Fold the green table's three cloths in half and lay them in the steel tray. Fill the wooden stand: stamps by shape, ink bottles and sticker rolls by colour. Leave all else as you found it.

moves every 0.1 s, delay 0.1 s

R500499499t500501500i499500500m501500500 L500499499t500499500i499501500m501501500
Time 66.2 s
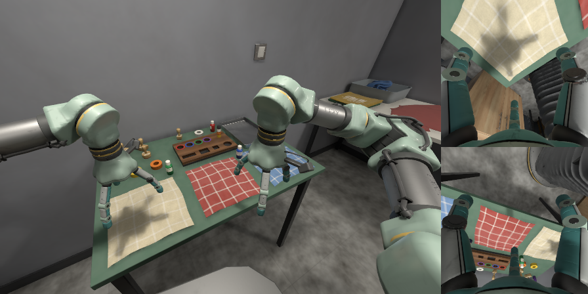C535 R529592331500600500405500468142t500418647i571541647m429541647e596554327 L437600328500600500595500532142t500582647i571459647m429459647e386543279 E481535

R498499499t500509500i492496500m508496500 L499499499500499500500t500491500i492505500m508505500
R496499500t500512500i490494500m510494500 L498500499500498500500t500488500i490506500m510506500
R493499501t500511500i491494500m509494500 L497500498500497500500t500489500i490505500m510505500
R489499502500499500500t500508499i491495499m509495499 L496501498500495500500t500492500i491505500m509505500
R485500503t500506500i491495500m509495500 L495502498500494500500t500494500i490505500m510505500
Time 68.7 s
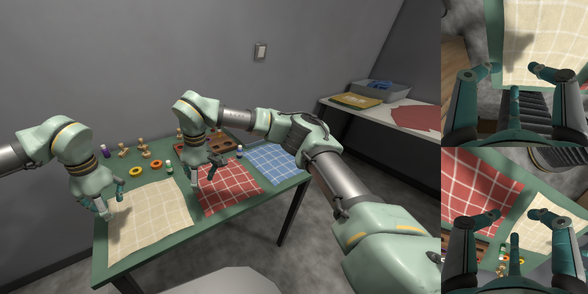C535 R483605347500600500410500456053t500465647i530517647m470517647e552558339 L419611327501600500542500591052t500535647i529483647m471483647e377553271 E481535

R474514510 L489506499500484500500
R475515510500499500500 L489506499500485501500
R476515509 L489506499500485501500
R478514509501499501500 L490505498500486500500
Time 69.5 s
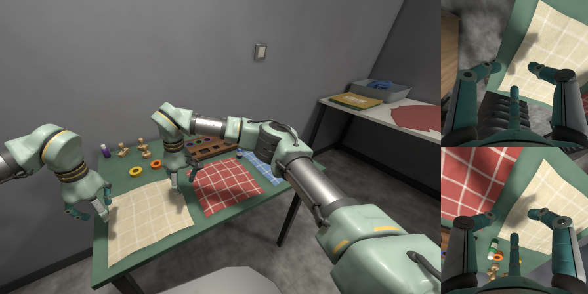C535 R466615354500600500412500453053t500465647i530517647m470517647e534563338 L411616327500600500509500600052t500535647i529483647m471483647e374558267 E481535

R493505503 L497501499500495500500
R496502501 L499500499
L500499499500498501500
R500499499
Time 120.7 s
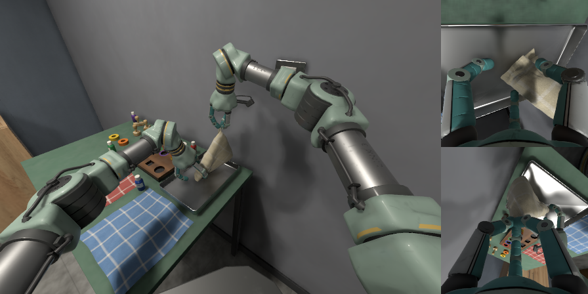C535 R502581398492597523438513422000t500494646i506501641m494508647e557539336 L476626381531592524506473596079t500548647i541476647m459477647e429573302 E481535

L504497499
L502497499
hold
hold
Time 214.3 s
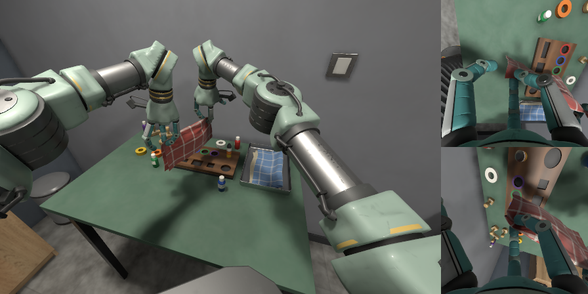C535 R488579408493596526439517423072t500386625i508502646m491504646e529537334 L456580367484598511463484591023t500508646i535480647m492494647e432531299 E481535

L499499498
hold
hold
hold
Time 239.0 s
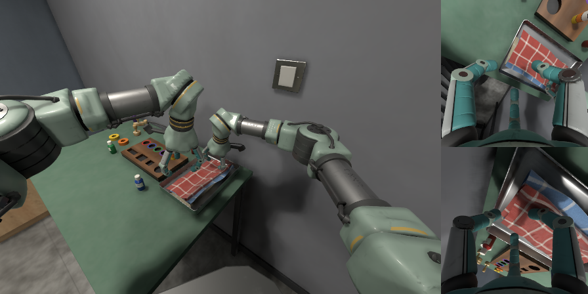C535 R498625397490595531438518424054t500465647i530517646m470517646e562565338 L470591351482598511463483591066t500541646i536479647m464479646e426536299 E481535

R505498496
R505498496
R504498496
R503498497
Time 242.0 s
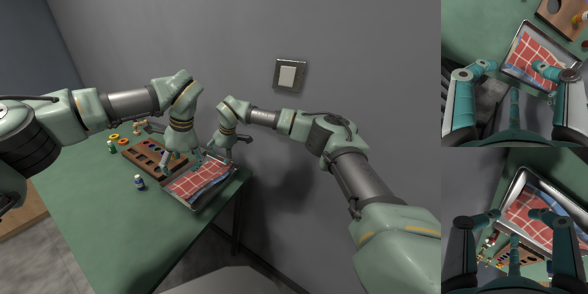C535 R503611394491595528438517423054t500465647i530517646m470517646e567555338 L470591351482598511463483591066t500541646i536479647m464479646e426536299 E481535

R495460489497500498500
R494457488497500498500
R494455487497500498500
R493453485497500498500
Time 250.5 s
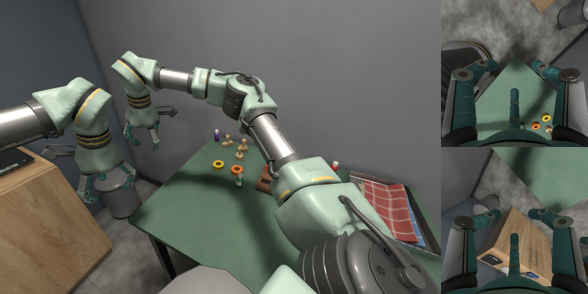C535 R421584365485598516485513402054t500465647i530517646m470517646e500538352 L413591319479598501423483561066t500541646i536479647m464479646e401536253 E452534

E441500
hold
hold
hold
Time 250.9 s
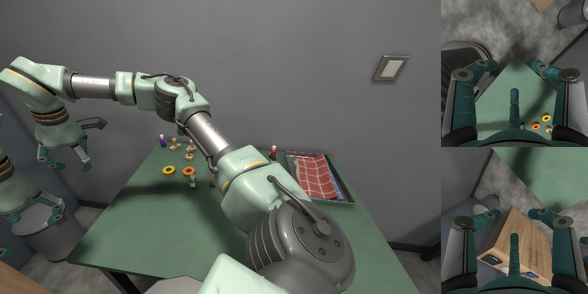C534 R395584347482598512505513401054t500465647i530517646m470517646e475538349 L396591300480598496412483544066t500541646i536479647m464479646e398536232 E440534

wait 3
R504498501500501500500t500504500i497498500m503498500
R507498504500503500500t500505500i496498500m504498500
R512498509499506500500i496498500
R515499513499508500500t500506498i492495497m508495497
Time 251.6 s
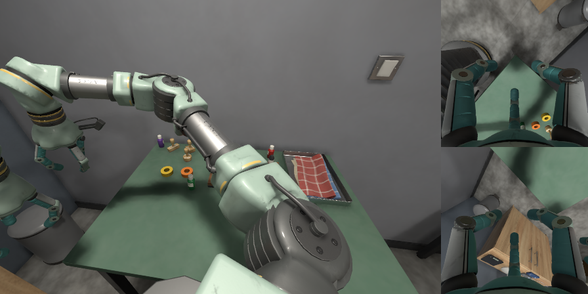C534 R396584347482598512504513401047t500469646i528516646m472516646e476538350 L396591299480598496412483544066t500541646i536479647m464479646e398536232 E440534

R520499518498510499500t500501500i499499500m501499500
R524500522498512499500
R529500527498515499500t500498501
R533501530498517499500m499501501
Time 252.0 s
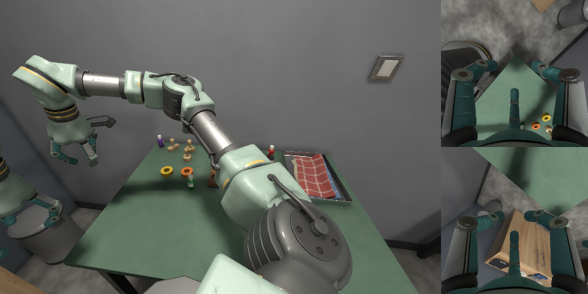C534 R402585354484598512492511401042t500471646i525514646m475514646e482538354 L396591299480598496412483544066t500541646i536479647m464479646e398536232 E440534

R536501533497519499500
R537502535497520499500
R537503535496521499500
R537504535496521498500
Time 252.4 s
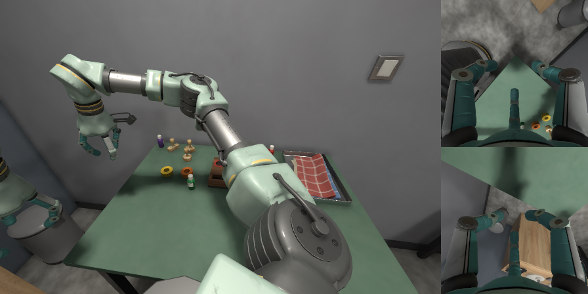C534 R414586365488599512471508405043t500470646i526515646m474515647e492540359 L396591299480598496412483544066t500541646i536479647m464479646e397536231 E440534

R536504534497521498500
R535505534497521498500
R534505533497521499500
R534507534497521499500
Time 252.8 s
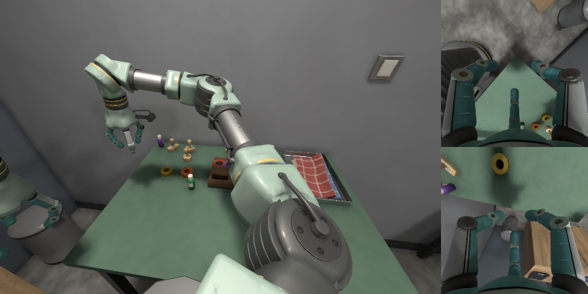C535 R426588377492599510449505414043t500470646i526515646m474515647e501541362 L396591299480598496412483544066t500541646i536479647m464479646e397536231 E440534

R534508533497521499500
R533508532497521498500
R532508532497521498500
R531509531497521498500
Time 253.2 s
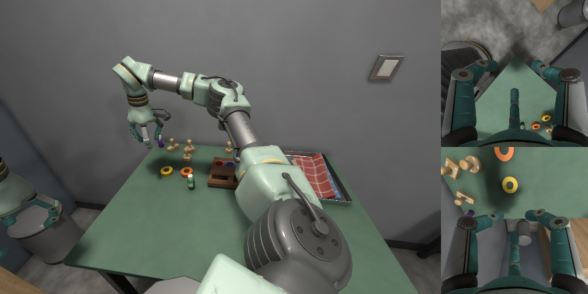C535 R437591388496600508429502429043t500470646i526515646m474515647e507544364 L396591299480598496412483544066t500541646i536479647m464479646e397536231 E440534

R530510531497521499500
R531511531497521499500
R531513532497517499500
R532516533497513499500
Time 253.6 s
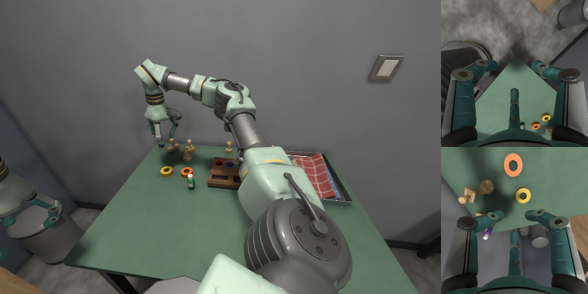C535 R447595399499600504414501448043t500470646i526515646m474515647e511546365 L396591299480598496412483544066t500541646i536479647m464479646e397536231 E440534

R532522533498509499500
R530528532498508500500
R525532526499507500500
R519533519499506500500
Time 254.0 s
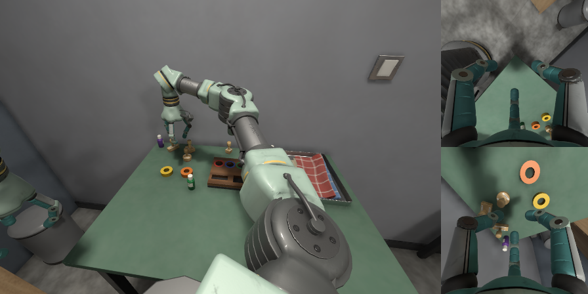C535 R456601409500600501409500458043t500470646i526515646m474515647e513549366 L396591299480598496412483544066t500541646i536479647m464479646e397536231 E440534

R511532510
R505530504
R502527500
R501524499
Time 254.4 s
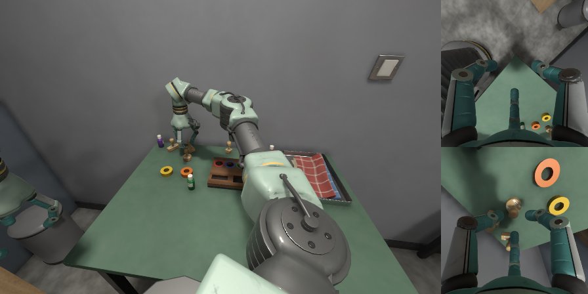C535 R461614415500600500407500462043t500470646i526515646m474515647e513556366 L396591299480598496412483544066t500541646i536479647m464479646e397536231 E440534

R501518498
R500513498500500500500
hold
hold
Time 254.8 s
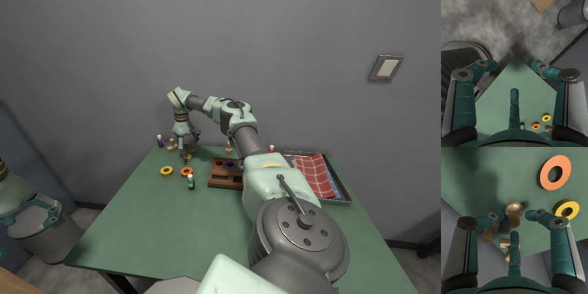C535 R461620415500600500407500462043t500470646i526515646m474515647e514559366 L396591299480598496412483544066t500541646i536479647m464479646e397536231 E440534

R501500498
R501499498
hold
hold
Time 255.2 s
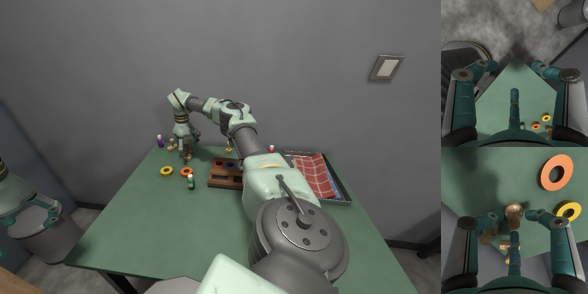C535 R461622415500600500407500463043t500470646i526515646m474515647e513560366 L396591299480598496412483544066t500541646i536479647m464479646e397536231 E440534

Rt500508500i493496500m508496500
Rt500512500i490495500m511494500
Rt500512500i490494500m511494500
R501498499t500501500i498499500m503498499
Rt500505498i493496497m507496497
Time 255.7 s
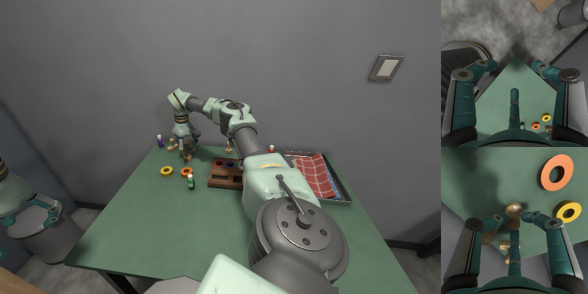C535 R461622415500600500407500463022t500482647i517510647m484510647e513560366 L396591299480598496412483544066t500541646i536479647m464479646e397536231 E440534

Rt500501500i498499500m501499500
Rt500505499i495497498m506496498
Rt500508497i491495496m510494495
Rt500510495i487493493m514492492
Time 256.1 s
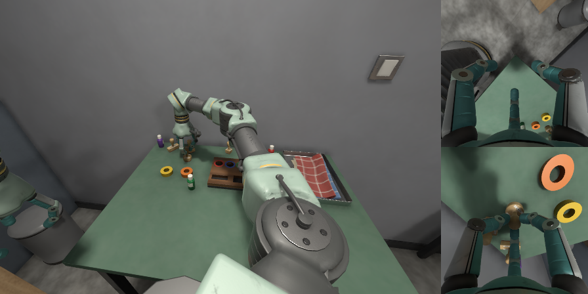C535 R461622415500600500407500463018t500483646i515509646m486508646e513560366 L396591299480598496412483544066t500541646i536479647m464479646e397536231 E440534

Rm512493493
hold
hold
hold
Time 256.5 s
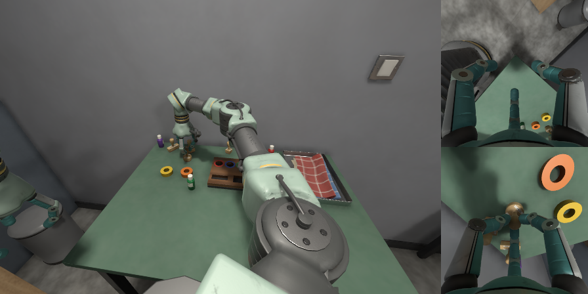C535 R461622415500600500407500463016t500484646i514508645m487508646e513560366 L396591299480598496412483544066t500541646i536479647m464479646e397536231 E440534

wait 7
R501494498
R501490498
R501484498
R502481497
R503478497
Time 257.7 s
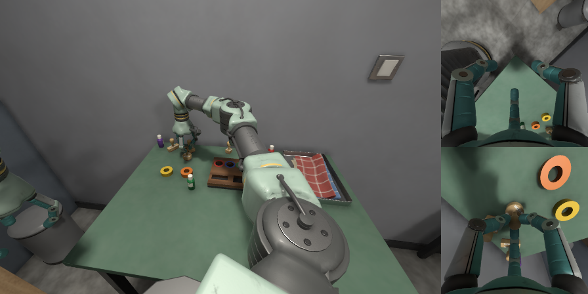C535 R461618415500600500407500463016t500484646i514508645m487508646e514558366 L396591299480598496412483544066t500541646i536479647m464479646e397536231 E440534

R505477496m513494493
R512477492500501500500
R520478487
R532479480500502500500
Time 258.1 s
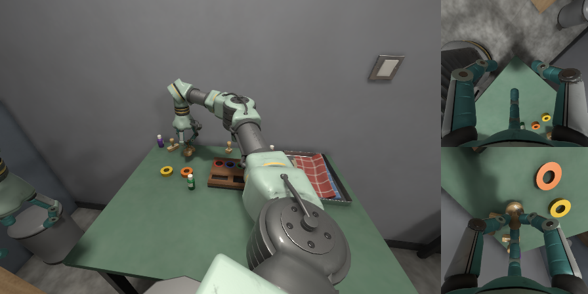C535 R464612414500600500407500463016t500484645i514508645m487508646e516555366 L396591299480598496412483544066t500541646i536479647m464479646e397536231 E440534

R541481475500502500500
R547485473500502500500
R548489472499502500500
R547493473499502500500
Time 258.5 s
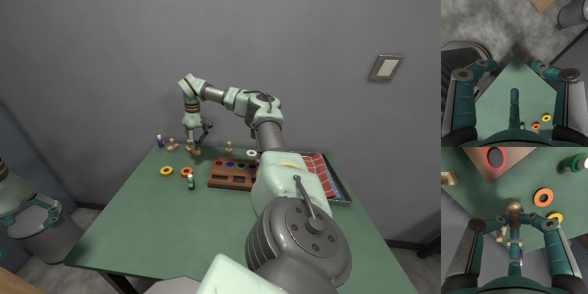C535 R479606405500600501406500465016t500484645i514508645m487508646e537554366 L396591299480598496412483544066t500541646i536479647m464479646e397536231 E440534

R544496474499503500500
R543498475500503499500
R543498475500503499500
R543498475500503500500
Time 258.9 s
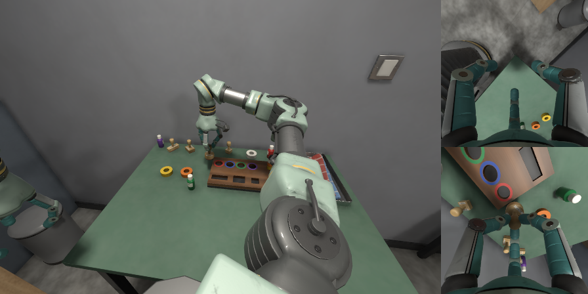C535 R491605398500600500405500468016t500484645i514508645m487508646e550556363 L395591299480598496412483544066t500541646i536479647m464479646e397536231 E440534

R544499475
R544499475499503500500
R544499476
R544499476500503499500
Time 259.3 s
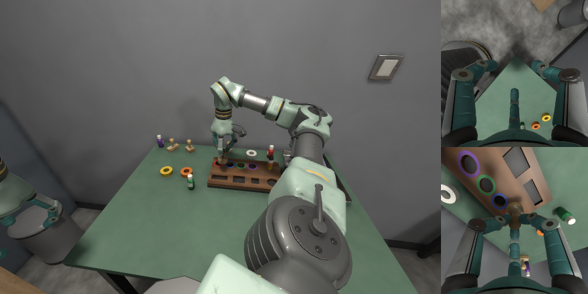C535 R506606390500600500404500471016t500484645i514508645m487508646e565560357 L395591299480598496412483544066t500541646i536479647m464479646e397536231 E440534

R544499476500503500500e536515476
R544499476500503500500
R544499477500503500500
R544500478
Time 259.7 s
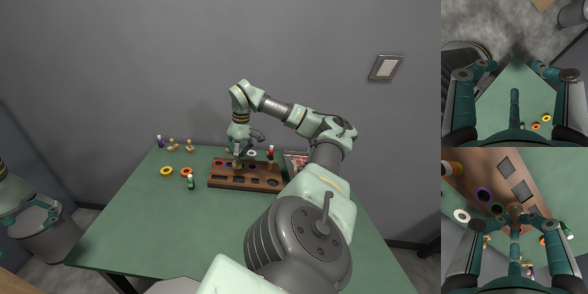C535 R520606383500600500403500474016t500484645i514508645m487508646e578564349 L395591299480598496412483544066t500541646i536479647m464479646e397536231 E440534

R544500479499503499500e534501470
R544500480e532500469
R544500481500503500500
R544501483500502500500
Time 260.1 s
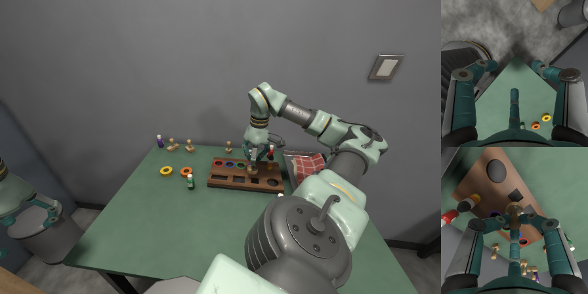C534 R535606376500600500403500477016t500484645i514508645m487508646e590566339 L395591299480598496412483544066t500541646i536479647m464479646e397536231 E440534

R542502485500502500500
R539505487
R533508490
R524511493
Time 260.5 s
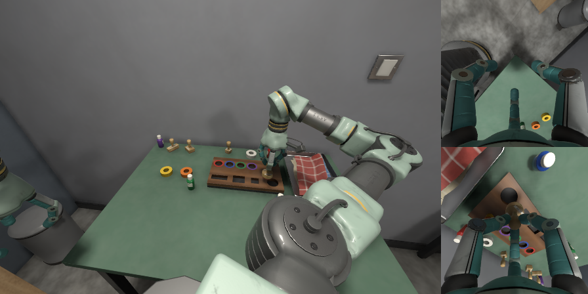C534 R550608371500600500402500479016t500484645i514508645m487508646e600567325 L395591299480598496412483544066t500541646i536479647m464479646e396536232 E440534

R514512495
R506511497
R502509498
R501506499
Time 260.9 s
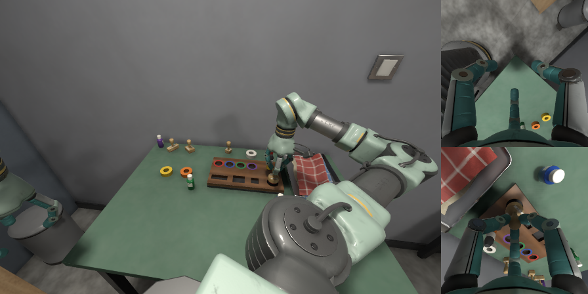C534 R553613370500600500402500479016t500484645i514508645m487508646e602569322 L395591299480598496412483544066t500541646i536479647m464479646e396536232 E440534

hold
hold
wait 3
R500499499
R500501499
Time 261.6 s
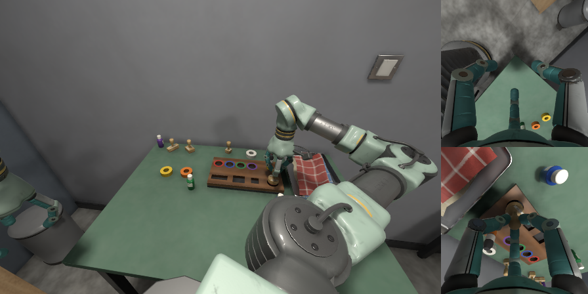C534 R554614370500600500402500479016t500484645i514508645m487508646e602569322 L395591299480598496412483544066t500541646i536479647m464479646e396536232 E440534

R500502499
R500503499e499506501
R500504498
R500504498
